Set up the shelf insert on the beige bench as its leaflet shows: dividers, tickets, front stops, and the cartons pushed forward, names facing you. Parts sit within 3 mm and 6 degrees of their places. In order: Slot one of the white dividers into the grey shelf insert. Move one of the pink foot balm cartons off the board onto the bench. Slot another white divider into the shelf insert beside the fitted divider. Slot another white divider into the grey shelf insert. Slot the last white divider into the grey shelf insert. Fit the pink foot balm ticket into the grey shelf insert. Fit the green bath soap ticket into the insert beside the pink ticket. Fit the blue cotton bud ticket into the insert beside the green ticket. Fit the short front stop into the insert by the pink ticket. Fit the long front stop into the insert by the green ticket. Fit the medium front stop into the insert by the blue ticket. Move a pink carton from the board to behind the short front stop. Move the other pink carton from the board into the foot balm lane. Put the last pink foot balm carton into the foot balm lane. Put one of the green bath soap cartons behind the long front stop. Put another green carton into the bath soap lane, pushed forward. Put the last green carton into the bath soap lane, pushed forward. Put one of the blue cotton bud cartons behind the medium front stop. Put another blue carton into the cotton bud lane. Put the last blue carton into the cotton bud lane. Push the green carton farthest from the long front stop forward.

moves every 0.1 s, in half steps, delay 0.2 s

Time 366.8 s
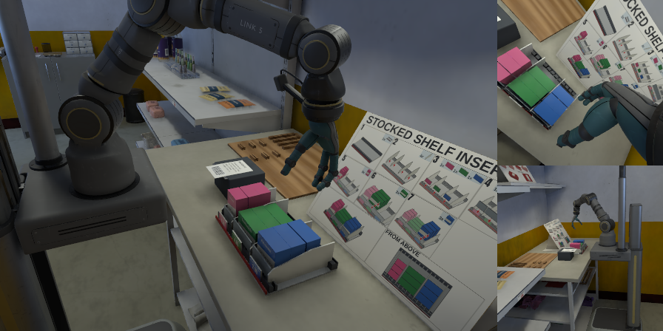C526 R525568380455587479578550537070t513498605i518581605m503581605e460501414

hold
hold
hold
hold
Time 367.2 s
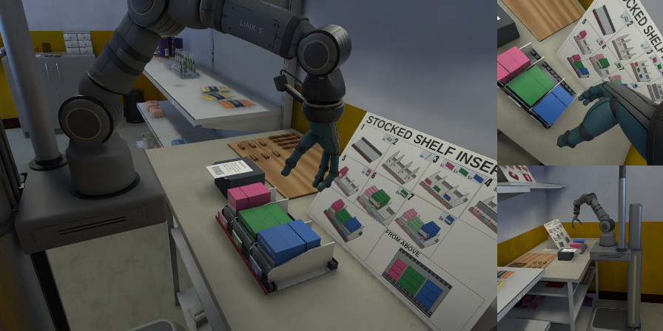C526 R525568380455587479578550537070t513498605i518581605m503581605e460501414

hold
hold
hold
hold
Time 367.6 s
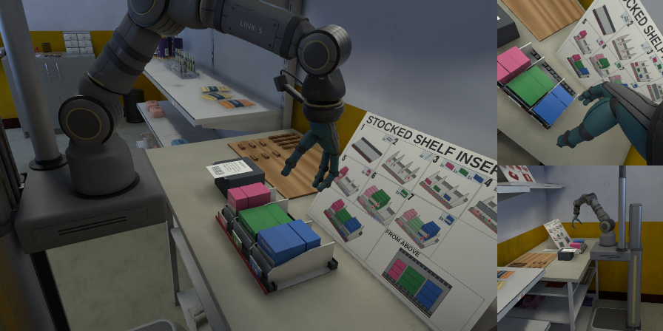C526 R525568380455587479578550537070t513498605i518581605m503581605e460501414

done
